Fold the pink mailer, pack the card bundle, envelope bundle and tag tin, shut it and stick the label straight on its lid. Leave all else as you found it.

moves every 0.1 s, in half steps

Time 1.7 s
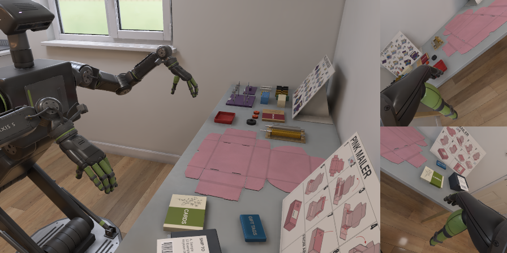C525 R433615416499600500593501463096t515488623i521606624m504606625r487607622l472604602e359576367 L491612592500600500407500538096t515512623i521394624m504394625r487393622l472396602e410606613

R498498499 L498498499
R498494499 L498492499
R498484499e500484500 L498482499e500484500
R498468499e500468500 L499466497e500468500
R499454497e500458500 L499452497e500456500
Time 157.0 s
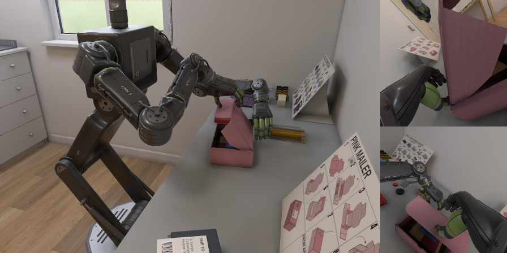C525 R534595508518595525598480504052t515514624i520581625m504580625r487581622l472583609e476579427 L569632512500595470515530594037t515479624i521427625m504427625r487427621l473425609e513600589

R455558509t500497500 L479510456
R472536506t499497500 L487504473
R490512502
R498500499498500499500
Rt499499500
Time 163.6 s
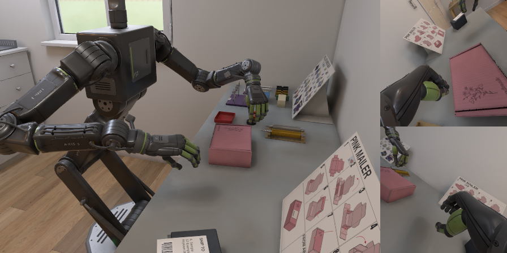C525 R495610428549585519587450502036t515521624i521573625m504572625r488573622l473575609e376581420 L562614517500600490490510599000t515457625i521448626m504448625r487449622l473447609e515596596

R456502400495502479500e476558566 L494494508506492501500
R450502394494502477500e497574568 L493494510508490502500
R448502389495502475500e518570554 L493494510510490503500
R449502387495502475500e535556529 L492492512510490503500
R450502386495502475500e543542504 L493492510508490502500
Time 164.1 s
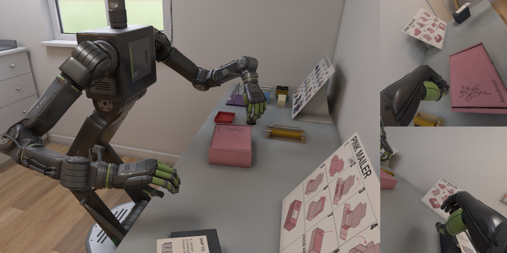C525 R483610398567573514574433502036t515521624i521573625m504572625r488573622l473575609e377597435 L561613519499600498481502598000t515457625i521448626m504448625r487449622l473447609e515595597

R451504384495502475500e548528484 L491494509508490502500
R451504384494502477500e555514467 L491494509508488502500
R450504386494502477500e559500453 L493494510511488501500
R459530408495502479500e563498455 L493494510510490503500
R474572440495502484500e566504466 L493492510508490502500
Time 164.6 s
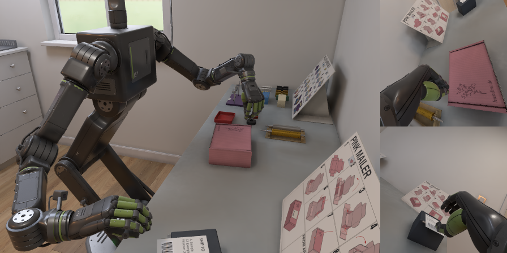C525 R472613367582556510556417504036t515521624i521573625m504572625r488573622l473575609e392601426 L558612521497600506471493595000t515457625i521448626m504448625r487449622l473447609e516594597

R487576471497502492500e554504478 L496494509506492501500t501496498
R493540492499502497500 L496498507
hold
hold
Li500503499
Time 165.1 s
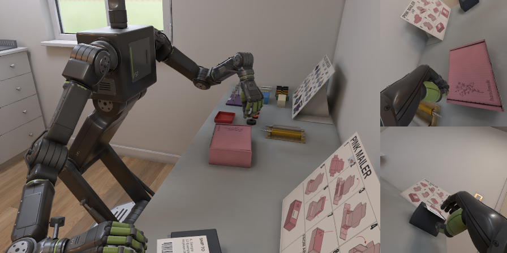C525 R470623363585553508552415505036t515521624i521573625m504572625r488573622l473575609e400602424 L558611523496600509468490594000t515458624i521448626m504448625r487449622l473447609e516594597

hold
hold
R501498503
Lt500496499
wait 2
R522504500t500504500i500496500m500495500r500495500l500496500
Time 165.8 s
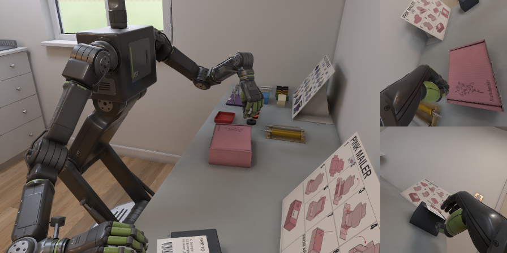C525 R470623363584553508553415505036t515521624i521573625m504572625r488573622l473575609e400602424 L558611523496600509468490594000t515458624i522448626m504448625r487449622l473447609e516594597

R544510497 L499498502
R549510500i500496500m500495500r500495500l500496500
R543506504t500503500i500496500m500495500r500495500l500495500
R529502505t500503500i500496500m500495500r500495500l500495500
R513498504t500503500i500496500m500495500r500495500l500495500
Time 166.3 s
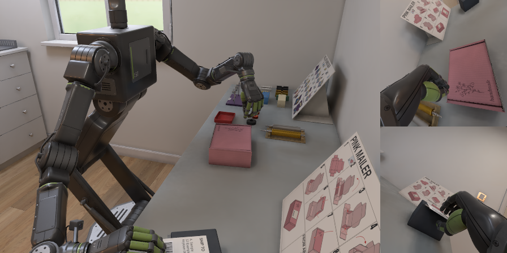C525 R481626363584553508553415505024t515527624i521566625m504564625r488565622l473568609e407603422 L558611522496600509468490594000t515458624i522448626m504448625r487449622l473447609e517594597

R504498504t500503500i500496500m500495500r500495500l500495500
R503496504t500503500i500496500m500495500r500495500l500495500
Rt500504500i500496500m500495500r500494500l500494500
Rt500504500i500496500m500495500r500494500l500494500
Rt500504500i500496500m500495500r500494500l500494500
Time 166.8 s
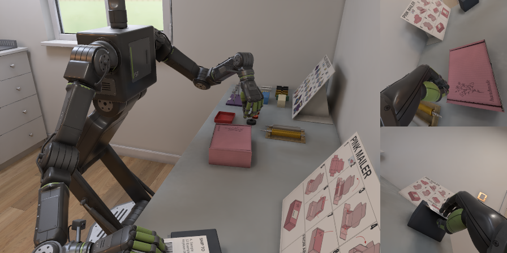C525 R482626363584553508553415505012t515532624i521560625m504557626r488556622l473559610e408603422 L558611523496600509468490594000t515458624i522448626m504448625r487449622l473447609e517594597

Rt500504500i500496500m500500499r500495500l500494500
R499498502t500504500i500496500m500501499
Rt500504500i500496500r500499499
Rt500504500i500495500r500499499
R499498502t500504500i501500500
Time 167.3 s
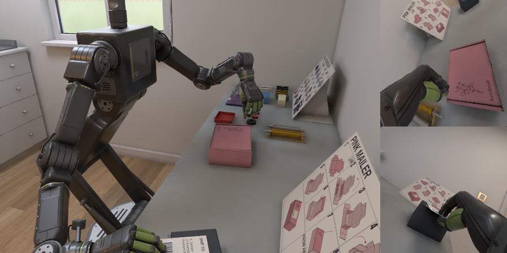C525 R482626363584553508553415505004t516537624i521555626m504557625r487553622l473553610e408603422 L558611523496600509468490594000t515458624i522448626m504448625r487449622l473447609e517594597

Rt499504500i500501499
Rt499505500
R499496502t500503499i499496499l500499500
R499490502t501508497i499493499m500499500r501497499
R499482502t501513495i499490498m500497499
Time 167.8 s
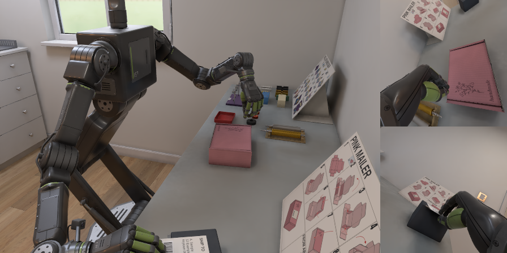C525 R482625363584553508553415505002t515539624i521555625m504557625r487553622l473552610e407603422 L558611522496600509468490594000t515458624i522448626m504448625r487449621l473447609e517594597

R495468502t501513495i500491497r501497499 Li499504498
R493454501t501513495i500491497m500497499l500499500
R490438502m500497499r500498499e468488497
R490428502i499492497 Li500503499
R493420501t501510496m501496498
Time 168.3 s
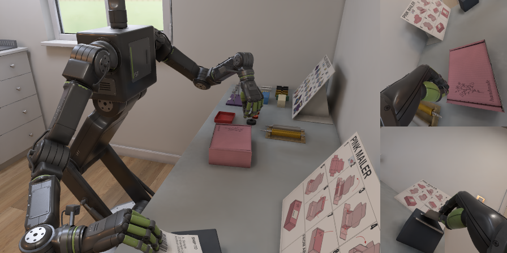C525 R480613363584553508553415505000t515543623i521553626m504556625r488550621l473551610e400601423 L558611522496600509468490594000t514458624i521448626m504448625r487449621l473447609e517594597

R495422502
R498450504
R499480502
hold
hold
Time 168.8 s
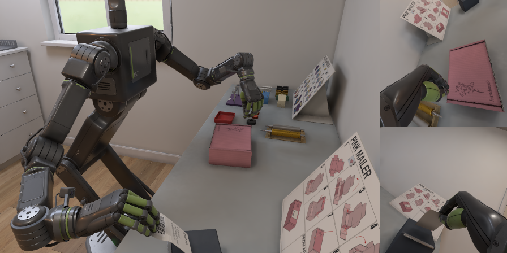C525 R480602363584553508553415505000t515543623i521553626m505555624r488550621l473551610e398599422 L558611523496600509468490594000t514457624i522448626m504448625r487449621l473447609e517594597

hold
Re489490495
Re480482490
R500496509e479482494 Lt501496499i499504499
R517498547500502500500e468506524
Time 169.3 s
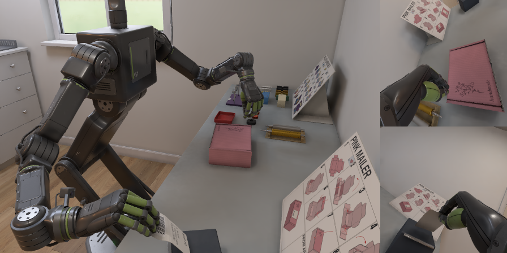C525 R480602363584553508553415505000t515543623i521553626m505555624r488550621l473551610e394596421 L558611522496600509468490594000t514457624i521448626m504448625r487449622l473447609e517594597

R534498593500506500500e456530556
R543498620503508499500t501509497e454538573
R546494623503510499500e462530571
R547496622501508498500e469524563
R545498621501508498500e472518555
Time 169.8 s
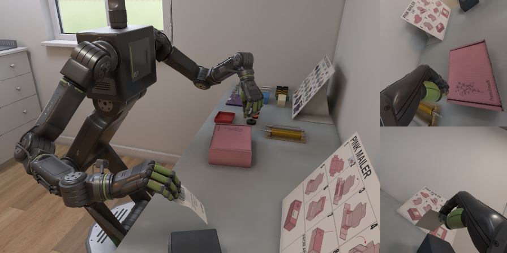C525 R491602392585553503553415500000t515543623i521553626m505555624r488550621l473551610e383604437 L558611523496600509468490594000t514457624i521448626m504448625r487449622l473447609e517594597

R546498619503508499500e478512545
R549496621503508499500e482504531
R554496621501508498500e487494507
R558498616500508500500 L499498502
R563496612501506498500
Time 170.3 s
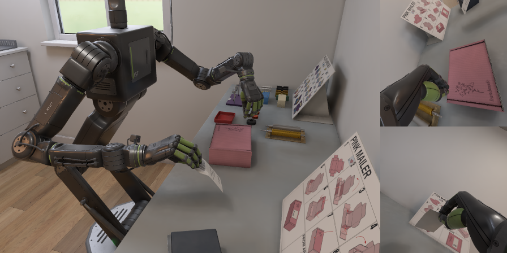C525 R505602424585553497553415494000t515543623i521553626m505555624r488550621l473551610e379603441 L558611523496600509468490594000t514457624i521448626m504448625r487449622l473447609e517594597

R563494612501506498500e547464405
R558498612503508499500e574488423
R551504613504510502500e584530475
R545502621502510501500e585566527
R539500627502508501500e580578564 Li500503498
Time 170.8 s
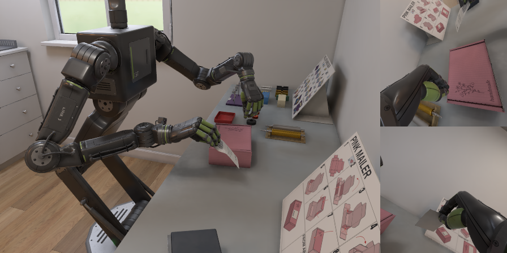C525 R520602454585552491551415488000t515543623i521553626m505555624r488550621l473551610e397606430 L558611522496599509468490594000t514457624i521448626m504448625r487449621l473447609e517594597

R534500629502506501500e573578590 Li500503499
R533500626502506501500t502509497m500495498e567570607 Lt501497498
R533500626502506501500e564556617
R533498626502506501500e564542619
R534498624503508499500e573526599
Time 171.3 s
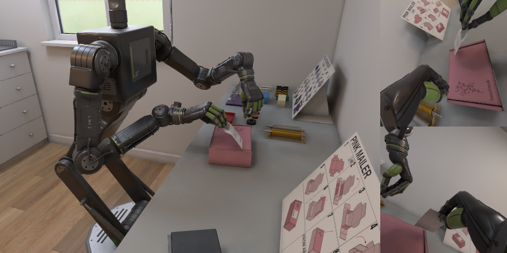C525 R529602487583553486551416483000t515542624i521553626m504555624r488550621l473551610e416623459 L558611523496600509468490594000t514458624i521448626m504448625r487449622l473447609e517594597

R533498617503508499500e570514589
R521496575
R504498527
hold
R496498496
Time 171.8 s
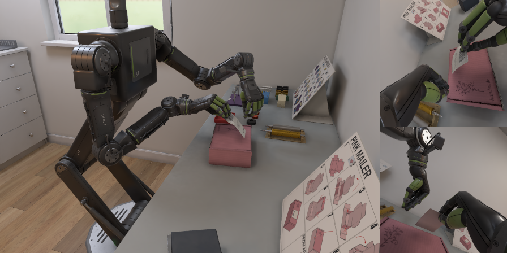C525 R534602504583553483550416480000t516542624i521553626m504554624r488550621l473551610e425625472 L558611523496600509468490594000t514458623i521448626m504448624r487449622l473447609e517594597

R499500497
R505518494500498500500 Lt501496499
R510536489500494500500
R497540492
R478536500
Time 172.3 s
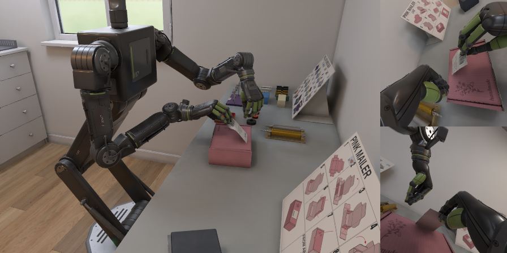C525 R535608503583553486551416481000t516542624i521553626m504554624r488550621l473551610e424625468 L558611523496600509468490594000t514458624i521448626m504448624r487449622l473447609e517594597

R469534504
R471536504
R477534502
R484530501
R488524501
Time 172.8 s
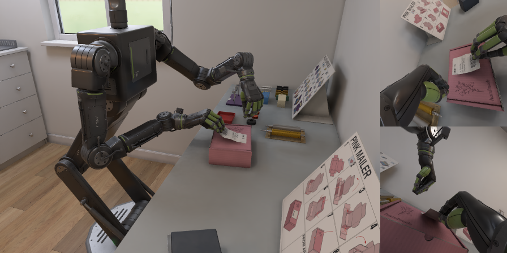C525 R529618504583553486551416481000t516542624i521553626m504554624r488550621l473551610e417624467 L558611523496600509468490594000t514458624i521448626m504448624r487449622l473447609e517594597

R491518500
R494510499
R496502500
hold
hold
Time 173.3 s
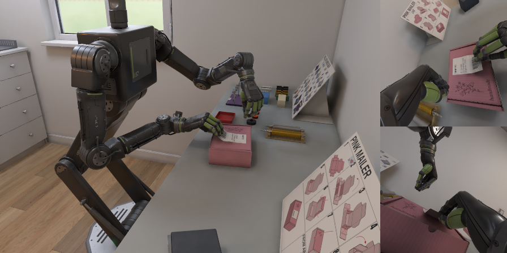C525 R528620504583553486551416481000t516542624i521553626m504554624r488550621l473551610e416624466 L558611523496600509468490594000t514458624i521448626m504448624r487449621l473447609e517594597

hold
hold
R496498498
hold
hold
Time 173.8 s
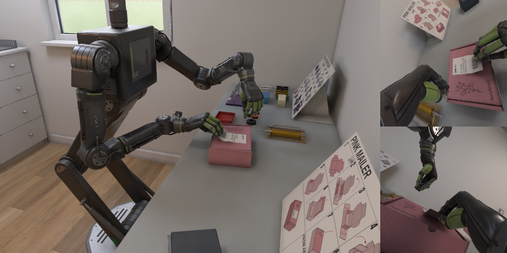C525 R528620504583553486551416481000t516542624i521553626m504554624r488550621l473551610e416624466 L558611523496600509468490594000t514458624i521448626m504448624r487449622l473447609e517594597

hold
R496494498t501505498i500495498m500498498 L481510462500490500500
R496492498t500501500i500499500m500499500 L465520422500482500500
R497492496t500498500i500502500m500502500r500502500l500502500 L456526404500478500500
R499494497t500496500i500504500m500504500r500505500l500504500 L460526411501478498500
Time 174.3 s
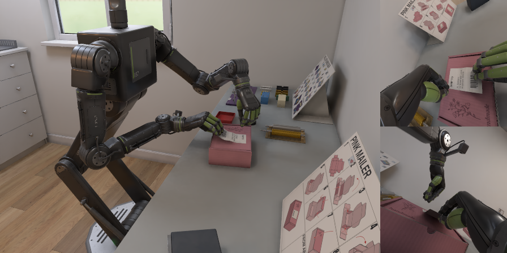C525 R528619504583553486551416481000t516541624i521554626m504555624r488551621l473552609e416624466 L551616507494599508456490589000t514458624i521448626m504448624r487449621l473447609e516597588

R501494498t500493500i500508499m500507500r500509500l500510500 L471538441501486498500
Rt499492500i500507500m500504501r500508501 L487546473500494500500
R500496500t498492500m500502501r500506501 L496546496
Rt498494500l500504500 L499538506498498499500
L498528508
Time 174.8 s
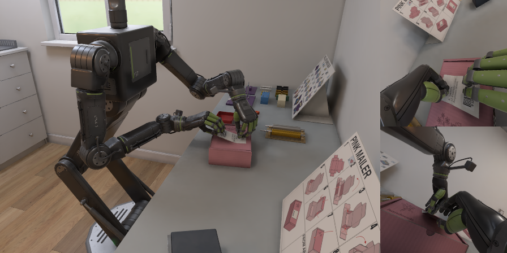C525 R528619503583553486551416481016t515530624i521561625m504561625r488561622l473563610e417624466 L549624501495600506451492587000t514459624i521451625m504448624r487449621l473447609e512602583

L497526510t501495499
Rt499500500
Rt499501500 Lt501495498
Lt501495498
R496500500t499502500 Lt502491497i500502499m500501500
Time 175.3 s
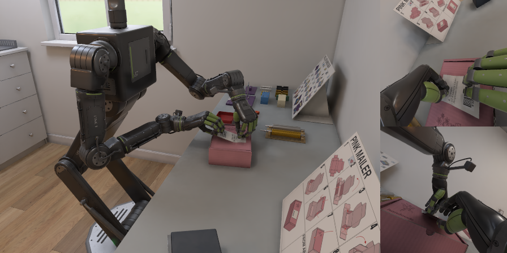C525 R528619503583553486550416481016t515530624i521561625m504561625r488561622l473564610e417624466 L549624501496600506451493587000t513459624i521451625m504449624r487449621l473447609e512602584

R490502502t499502500 Lt503485495i500505498m500502499
R482502504t499503500 Lt503484494
R472498506 Lt503485495i499505498
R462492508
R454486511t498502500 Li499504498
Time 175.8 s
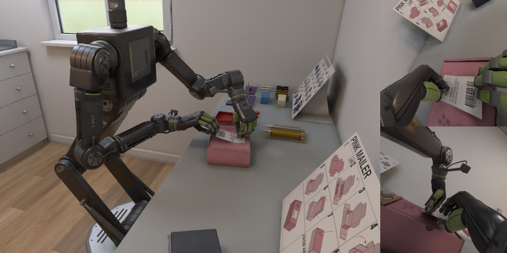C525 R522619505583553486550416481013t515533625i521561625m504561625r488561622l473564610e413624466 L549624501495600506451492587000t513457624i521452624m504449624r487449621l473447609e512602584

R463486506t499500500 Lt504485495
R485494504t501500500
R500498500
hold
R503500499
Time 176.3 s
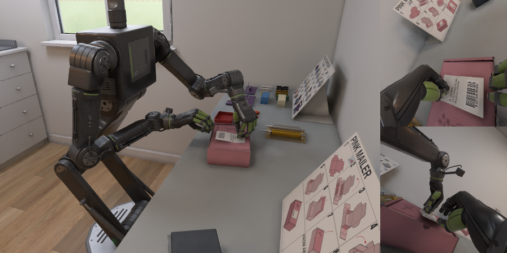C525 R518617505583553486550416481013t515533625i521561625m504561625r488561622l473564610e409623466 L549624501495600506451492587000t513457624i521452624m504449624r487449621l473447609e512602584

hold
hold
R506502501
R507504499
hold
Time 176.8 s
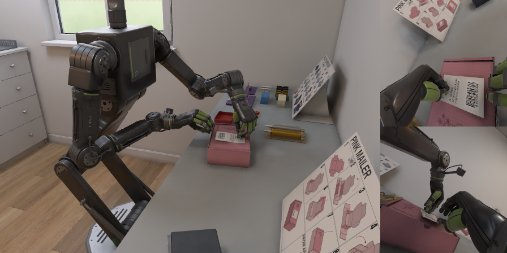C525 R518618505583553486550416481013t515533625i521561625m504561625r488561622l473564610e409623466 L549624501495600506451492587000t513457624i521452624m504449624r487449621l473447609e512602584

hold
hold
R513500479508490515500e504498475
R523498458515480532500e513494448
R528496449519474538500l499500500e530488428
R529494452520474537500e555478398
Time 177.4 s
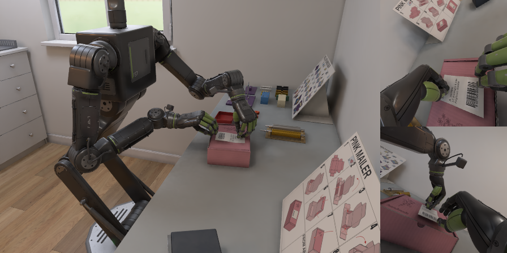C525 R522618499573568501567428481013t515533625i521561625m504561625r488561622l473564610e412622456 L549624501495600506451492587000t513457624i521452624m504449624r487449621l473447609e512602584

R524496461517478533500e570466387
R516498472513486524500e555466411
R511500483508490515500e536472442
R509500487507492513500e530474454
R511494496508490511500e551454434
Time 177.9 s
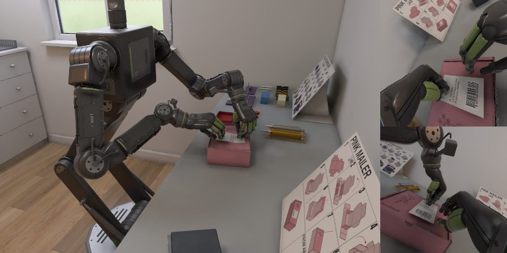C525 R525618492557580518582445485013t515533625i521561625m504561625r488561622l472564610e425614435 L549624501495600507451492587000t513457624i521452624m504449624r487449621l473447609e512602584

R512496495506492510500e581414400
R511500487504496511500e591394398
R508502484e577398422
R504500488e547432456
Re518470482
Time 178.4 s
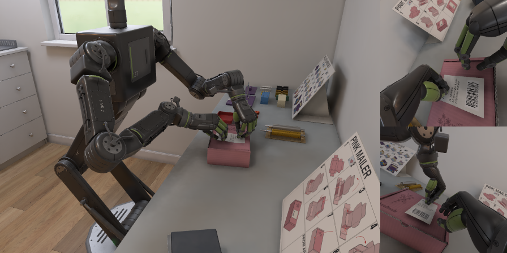C525 R526618490551583522586451487013t515533625i521561625m504561625r488561622l472564610e444592414 L549624501495600507451492587000t513457624i521452624m504449624r487449621l473447609e512602584

hold
hold
hold
hold
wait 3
R507502490499494493500
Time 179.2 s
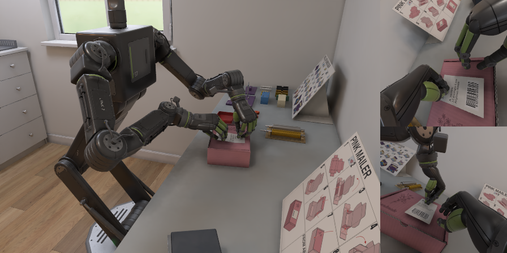C525 R526618490551583523586451488013t515533625i521561625m504561625r488561622l472564610e445591414 L549624501495600507451492587000t513457624i521452624m504449624r487449621l473447609e512602584

R511504479499486484500
R511508470500482482500
R510514471500484482500
R506524483501490489500
R503532495500494496500
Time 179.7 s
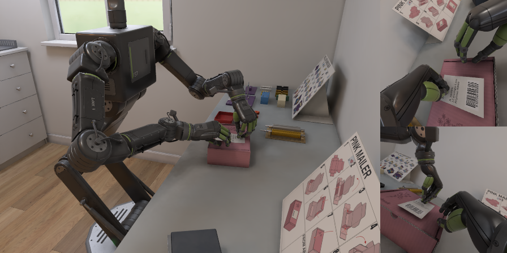C525 R528622484558576530580439498013t515533625i521561625m504561625r488561622l472564610e436589410 L549624501495600507451492587000t513457624i521452624m504449624r487449621l473447609e512602584

R503528499
R502524501
R502518501t499496501
Rt498492502
Rt498489503
Rt497487503
R504510500t497485503
